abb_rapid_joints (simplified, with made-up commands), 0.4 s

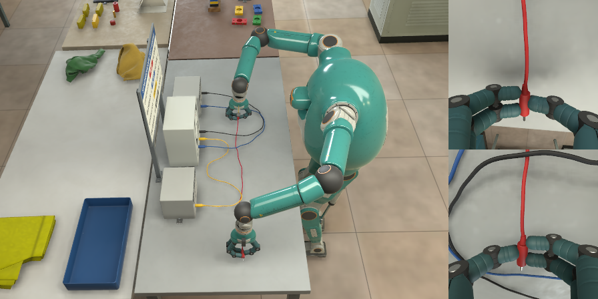R joints 93 39 -84 101 83 -86 76, 433 -72 898, 7 -15 -99, 99 10 5, 6, tips 0 -13 129, 12 11 129, -12 9 130. L joints 47 102 -64 81 101 -64 0, 358 656 898, 3 13 -99, -99 -10 -5, 6, tips 0 13 128, 12 -11 130, -12 -9 130. Torso joints 481. Base. Camera 285 1484 2385, 10 -67 -74, -99 -10 -4
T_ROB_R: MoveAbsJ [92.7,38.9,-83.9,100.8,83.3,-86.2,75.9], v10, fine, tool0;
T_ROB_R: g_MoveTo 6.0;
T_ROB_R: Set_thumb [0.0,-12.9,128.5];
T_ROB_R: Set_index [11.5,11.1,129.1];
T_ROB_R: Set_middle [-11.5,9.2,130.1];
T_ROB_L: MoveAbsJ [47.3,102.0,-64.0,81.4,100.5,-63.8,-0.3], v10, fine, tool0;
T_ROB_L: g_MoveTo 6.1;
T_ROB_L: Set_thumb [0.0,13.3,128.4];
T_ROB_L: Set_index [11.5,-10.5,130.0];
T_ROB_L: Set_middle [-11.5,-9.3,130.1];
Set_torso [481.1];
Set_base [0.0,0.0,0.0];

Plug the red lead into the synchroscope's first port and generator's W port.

T_ROB_R: MoveAbsJ [92.7,38.6,-83.9,100.7,83.3,-86.3,76.0], v40, fine, tool0;
T_ROB_R: g_MoveTo 0.0;
T_ROB_R: Set_thumb [0.0,-2.9,122.2];
T_ROB_R: Set_index [11.5,3.1,124.9];
T_ROB_R: Set_middle [-11.5,-0.7,124.8];
T_ROB_L: MoveAbsJ [47.1,101.9,-64.0,81.0,100.8,-63.7,-0.7], v50, fine, tool0;
T_ROB_L: g_MoveTo 0.0;
T_ROB_L: Set_thumb [0.0,3.1,122.1];
T_ROB_L: Set_index [11.5,-1.7,125.2];
T_ROB_L: Set_middle [-11.5,0.6,124.7];
Set_base [-0.9,13.5,0.5];
